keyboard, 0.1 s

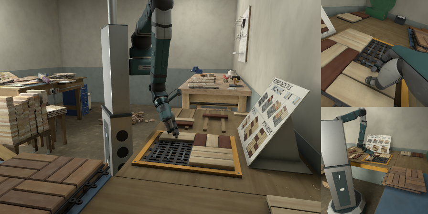R 67 323 929, 45 89 -10, -22 0 -98, 9, tips 15 30 124, 15 64 125, 6 44 73. Base. Camera 366, 0 22 98, 100 0 0

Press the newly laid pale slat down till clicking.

> f2
